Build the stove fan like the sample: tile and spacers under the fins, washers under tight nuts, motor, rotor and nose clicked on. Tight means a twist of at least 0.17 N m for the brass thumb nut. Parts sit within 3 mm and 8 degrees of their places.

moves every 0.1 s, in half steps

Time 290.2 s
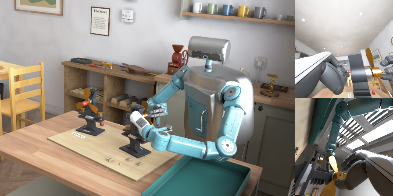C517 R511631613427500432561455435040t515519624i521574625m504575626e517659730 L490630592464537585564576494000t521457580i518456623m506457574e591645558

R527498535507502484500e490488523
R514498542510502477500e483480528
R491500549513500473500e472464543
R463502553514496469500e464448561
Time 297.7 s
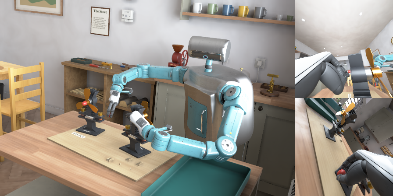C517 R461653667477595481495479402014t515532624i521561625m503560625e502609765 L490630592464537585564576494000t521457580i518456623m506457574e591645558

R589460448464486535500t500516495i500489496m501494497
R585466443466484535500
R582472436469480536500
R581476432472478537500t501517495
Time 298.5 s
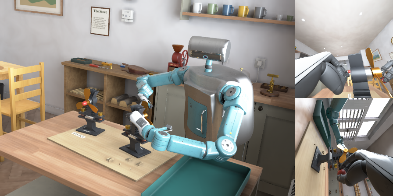C517 R495640639446556438540452422013t515532624i522560625m504560625e504630759 L490630592464537585564576494000t521457580i518456623m506457574e591645558

R580478434484490547500
R579476439485492549500
R572476444485496549500
R558478449487498548500e510544434
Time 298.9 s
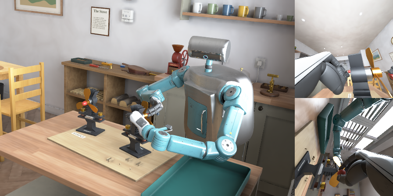C517 R510634626435528429559461430013t515532624i522560625m504560625e506645744 L490630592464537585564576494000t521457580i518456623m506457574e591645558

R535484458488496541500
R512490465490494534500
R496496474491494525500t502517495
R488500481492494518500
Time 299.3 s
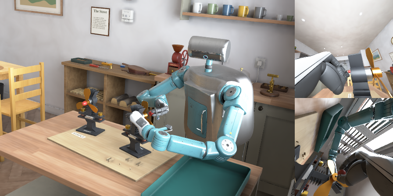C517 R514631618433505426570472434013t515532624i522560625m504560625e508649737 L490630592464537585564576494000t521457580i518456623m506457574e591645558

R489502489495496510500
hold
hold
hold
hold
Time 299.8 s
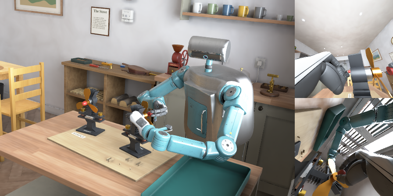C517 R513631617434501425572474436013t515532624i522560625m504560625e508650736 L490630592464537585564576494000t521457580i518456623m506457574e591645558

R494500491502504499500 L503500501
R488500485502506499500 L505500502
R488500485 L507500502499498498500
R489500489 L507500502
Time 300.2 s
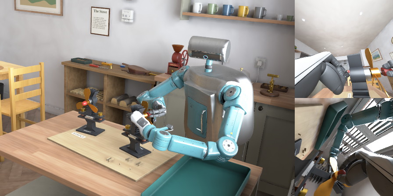C517 R511631614432501427571474434013t515532624i522560625m504560625e508649734 L492630592463538585565576495000t521457580i518456623m506457574e592645558

R492500490
R493502492t503517494
R494500496 L500500500
hold
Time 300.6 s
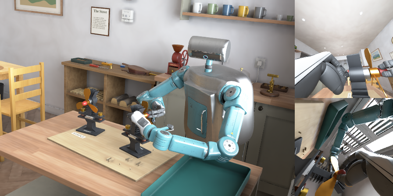C517 R510631613432501427571474434013t516532624i522560625m504560625e508649733 L492630592463538585565576495000t521457580i518456623m506457574e593645557

hold
hold
Rt501513496i499491497m500495498
Rt500511497i499493498m500496499
hold
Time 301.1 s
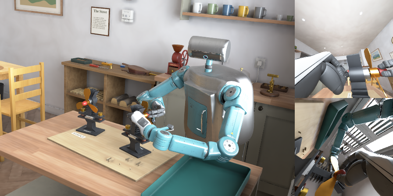C517 R510631613432501427571474434013t516532624i522561625m504560625e507649733 L492630592463538585565576495000t521457580i518456623m506457574e593645557

hold
R499500498
Rt500508498i499495498m500497499
R499500498t500503499i500498499m500499499
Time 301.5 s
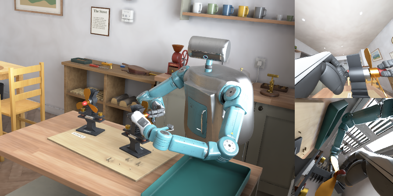C517 R510631613432501427571474434014t516531624i521561625m504560625e507649732 L492630592463538585565576495000t521457580i518456623m506457574e593645557

Rt500499500i500501500m500501500
Rt500499500i500501500
Rt500499500i500502500m500502500
Rt500498500i500503500m500503500
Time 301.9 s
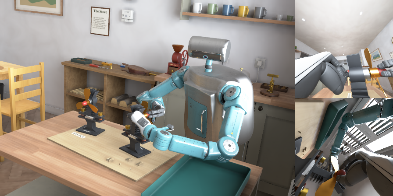C517 R510631613432501427571474434018t516529624i521563625m504562625e507649732 L492630592463538585565576495000t521457580i518456623m506457574e593645557

Rt500495500i500506500m500507500
hold
Rt499498500
hold
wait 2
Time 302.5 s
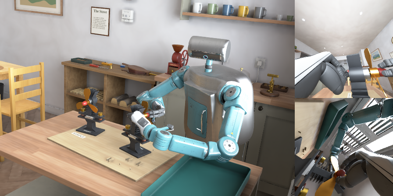C517 R510631613432501427571474434028t515525624i521568625m504568625e507649732 L492630592463538585565576495000t521457580i518456623m506457574e593645557

R501500502
R505500507500502500500
R511502513t500504500i500498500m501497500
R515502518500502500500t500506500i500496500m501495500
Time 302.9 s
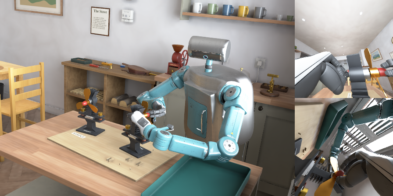C517 R511631614431501427570474434025t515527624i521567625m504567625e508650733 L492630592463538585565576495000t521457580i518456623m506457574e593645557

R514502518498502501500t500506500i500496500m500495500
R509500512t500505500i500496500m500495500
Rt500504500i500496500m500495500
Rt500504500i500496500m500495500
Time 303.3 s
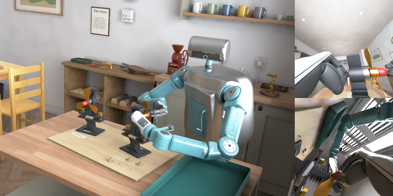C517 R513631616431501428570474433012t515534625i521562625m504560625e509651735 L492630592463538585565576495000t521457580i518456623m506457574e593645557

Rt500504500i500496500m500495500
Rt500504500i500495500
Rt500501500i500499500m500499500
Rt501509497i499495498m500497499
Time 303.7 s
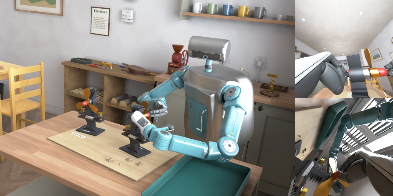C517 R513631616431501428570474433005t515537624i521558625m504556625e509651735 L492630592463538585565576495000t521457580i518456623m506457574e593645557

Rt500501500i500498500m500499500
Rt500506498i500496499m500498499
Rt500506498i500496499m500498499
R499502498t499497501i500501501m500501501
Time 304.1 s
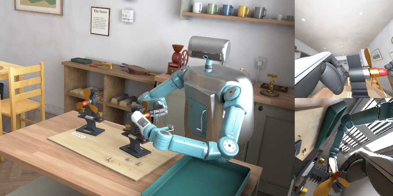C517 R513631616431500428570474433000t516543623i521554624m504555625e509651735 L492630592463538585565576495000t521457580i518456623m506457574e593645557

R497502497m500501501 L501500502500498500500
R493502494m500501501 L507502508
R489502489 L515502518
R486502486501500502500 L521500522i500498501
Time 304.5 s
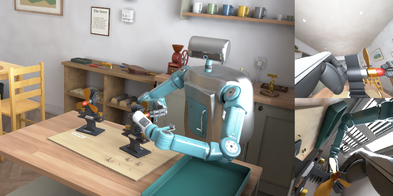C517 R512631615431500427570473434003t515538624i521556626m504557626e509651734 L493631593461538584565576496000t521456580i517453624m506457574e595645557

R482502486t501499500 L524500527i500498501
R480500487t501499500m500499499 L521498531503504501500
R480500487
R478500487500502500500i500498499 Li501505499
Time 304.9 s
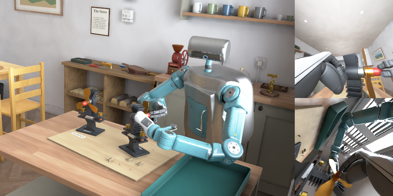C517 R513632614432500427571474434004t515540623i522558626m504559626e509651734 L495631594460538583565576497000t521456580i516442627m506457574e598646557

Rt501500500i499494498m500496498 Li501508498
Rt500506498i499492497m501494498 Li502510497
Rt500509497i499491497 Li502512497
Rt500510497i499491497 Li502513496
R481500490t500512497i499490497m500494498 L511496517i503515496
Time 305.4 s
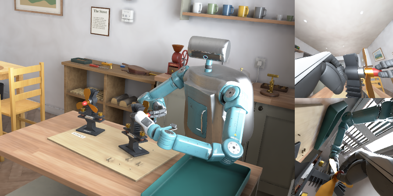C517 R512631614432500427571473435009t516534624i522558626m504559626e509651734 L495631595460537584565576497000t521456580i515442627m506457574e598646557

R479500489 L514496520i503516495
Rt500514496i499489497 Li503517495
Rm501494498 Li503518494
Ri499489496 Li503520494
Li504521493
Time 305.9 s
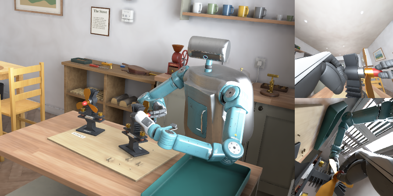C517 R512632614432500426571473435008t516535624i522558626m504559626e509651733 L495631595460537583565576498000t521456580i515442627m506457574e598646557

Li504522493
R481500495 L508498516i504522492
R485498500 L502498510i502522492
R489498504t500507498i499495498m500497499 L494500500i503522490
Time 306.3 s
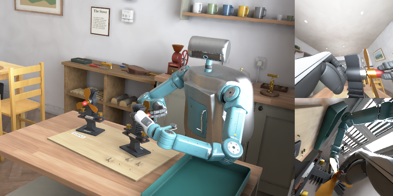C517 R512631615432500427571473435008t516534624i522557626m504559626e509651734 L494630594460537584565576497000t521456580i518452624m506457574e597646557

R496500506t500501500i500501500m500500499 L486502491
R500502506t500499500m500501500 L485502489i502515492
R502502506i500502500m500502500 L487502488i502510494
Rt500497500i500502500m500502500 L491500493i499498502
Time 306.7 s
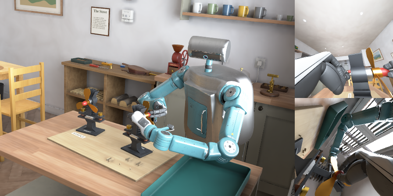C517 R512631616431500427570474434012t516533625i522560626m503561626e510652735 L492630592462537585565576496000t521457581i520466619m506457574e593646558

R501500504t500497500i500502500m500502499 Li499493504
Rt500492500i500509500m500508499 Li499492504
Rt500492500i499509500m500508500 Li499494503
R498498494 Li499496502
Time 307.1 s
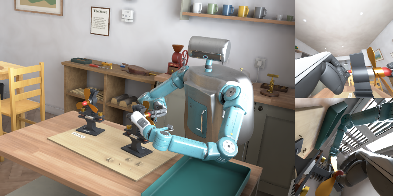C517 R512632616431500427570474434026t516526625i522567626m503568625e510652735 L491630592462537585565576496000t521456580i518456623m506457574e592646558

R491498488m501502500 Li499497501
R488500485t499499500 Li499497501
R488500485
R491500488
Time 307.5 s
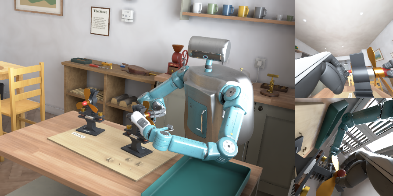C517 R510631614431500427570474434031t515524625i521570626m504570625e509651733 L491630592462537585565576496000t521456580i517452625m506457574e592646558

R495500493
hold
hold
Rt500506500i500493500m500495500
hold
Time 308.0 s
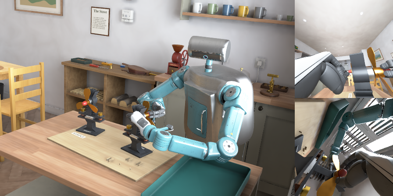C517 R510631613431500427570474434029t515525625i521568626m504569625e509651732 L491630592462537585565576496000t521456580i517452625m506457574e592646558

Rt500506500i500492499m500495500
Rt500505500m500495500
Rt501505498i500494498m500498499
Rt502517494i499487496m500495498
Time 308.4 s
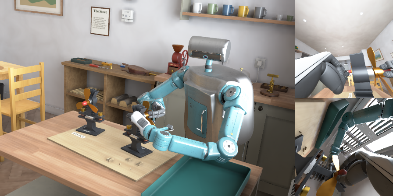C517 R510631613431500427570474434016t515531624i521562625m504563625e509651732 L491630592462537585565576496000t521456580i517452625m506457574e592646558

Rt503525490i499482493m500493496
Rt503526489i499481492m500492496
Rt503526489i498481492
Rt503528488i498481492m500490496
Rt503527489i498482493
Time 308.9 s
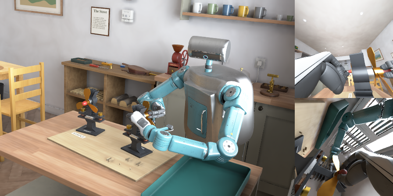C517 R510632613432500427570474434012t515534623i521559624m503563624e509651732 L491630592462537585565576496000t521456580i517452625m506457574e592646558

Rt504529487i499481492
R501498502t503526489i498483493m501491496
R502498506t503523491i498485494m501492497
R505500507t502521492i498487495m501493497
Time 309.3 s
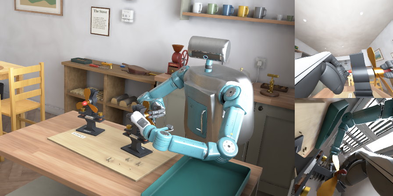C517 R510632613432500427570474434011t515534624i522558625m503562625e509651733 L491630592462537585565576496000t521456580i517452625m506457574e592646558

Rt502518493i499488495m501494497
Rt501515495i499489496m501494498
Rt500508498i499494498m501496499
hold
hold
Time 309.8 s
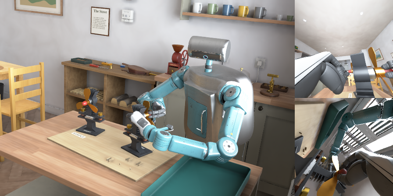C517 R510631614431500427570474434012t515533624i522559625m504562625e509651733 L491630592462537585565576496000t521456580i517452625m506457574e592646558

hold
R501498502
R503498503
R504498505
R505500507
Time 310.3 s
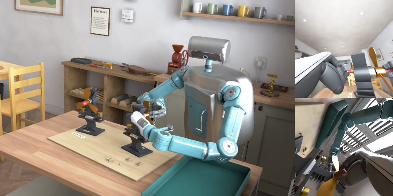C517 R511631614431500427570474434013t515532624i522559625m504562625e509651733 L491630592462537585565576496000t521456580i517452625m506457574e592646558

R504500505t501512496i498493497
hold
Rt501513496i499492497m500496498
R503498501t501515495i499490497m500495498
Rt501518493i499489496m501494497
hold
Rt501517494
Rt501518494i499489496
Rt502520493i499488495
Rt501510497i499494498m500497499
Rt500499500i499500500m499500500
Ri500501500m500501500
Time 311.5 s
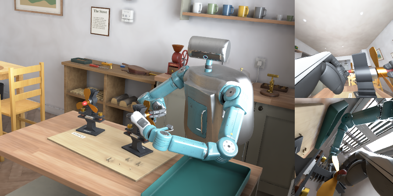C517 R511631614431500427570474434015t515531624i521559625m504562625e509651734 L491630592462537585565576496000t521456580i517452625m506457574e592646558

Rt500499500i500502500m500502500
Rt500499500i500502500m501503500
Rt500498500i500503500m500503500
Rt500491500i500511500m500508500
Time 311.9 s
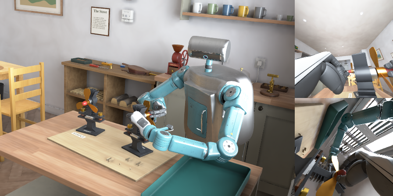C517 R511631614431500427570474434020t515529624i522563625m504566625e509651734 L491630592462537585565576496000t521456580i517452625m506457574e592646558

Rt500490500i499513500
Rt500493500i499508500m500506500
hold
hold
hold
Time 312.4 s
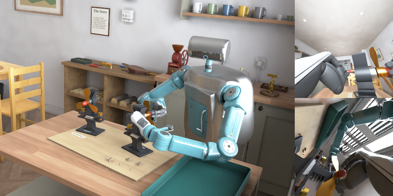C517 R511631614431500427570474434038t515520624i521573625m504573625e509651734 L491630592462537585565576496000t521456580i517452625m506457574e592646558

R507500508 L493500492e492490497
R519500521 L479498478
R528500534 L475486473
R528500545497500503500 L480466482
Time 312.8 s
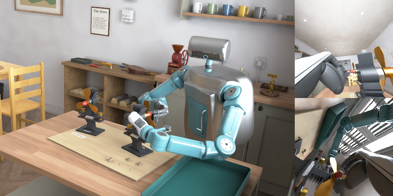C517 R515631618431500427570474434038t515520624i521573625m504573625e511652737 L488629588462537585565576496000t521456580i517452625m506457574e589643558

R509498557492500507500 L493440494
R482494569485500512500 L507418508
R458494579481500516500 L514404514
R442496583479500517500 L510400509e501452474
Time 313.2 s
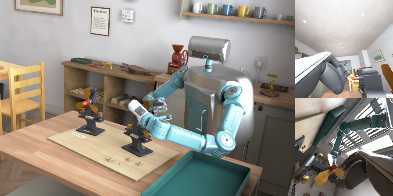C517 R512630632432488428572473436038t515520624i521573625m504573625e520656753 L488614589462537585565576496000t521456580i517452625m506457574e588637555

R432500585481502512500 L504406505e493450477
R429504588486504501500 L501420502e490456485
R433502591493506492500 L500436500
R435500592500506485500 L500452500
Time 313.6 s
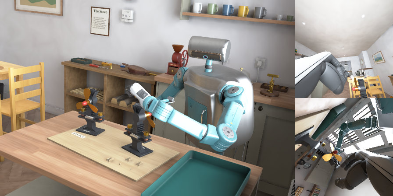C517 R498630651431480430572469438038t515520624i521573625m504573625e538661765 L489597589462537585565576496000t521456580i517452625m506457574e586627551

R438498593511504483500 L500472500
R441496592520500486500 L500488500
R449492584522496491500
R459492572519496495500
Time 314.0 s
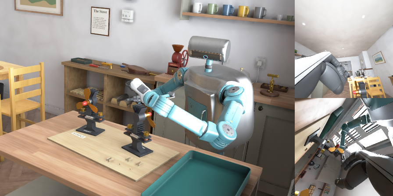C517 R486630669430495429569470434038t515520624i521573625m504573625e537646782 L489593589462537585565576496000t521456580i517452625m506457574e585626551

R468496556512498497500
R476498542506498500500e509480518 L500500500
R483498528
hold
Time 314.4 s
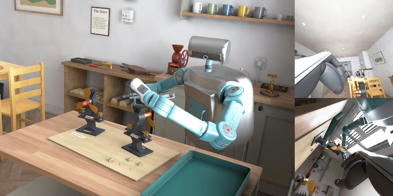C517 R481629679432500427570474434038t515520624i521573625m504573625e538639787 L489593589462537585565576496000t521456580i517452625m506457574e585626551

hold
hold
hold
hold
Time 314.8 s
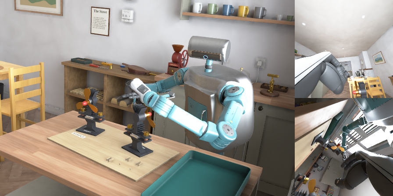C517 R481629679431500427570474434038t515520624i521573625m504573625e538639787 L489593589462537585565576496000t521456580i517452625m506457574e585626551

hold
hold
hold
hold
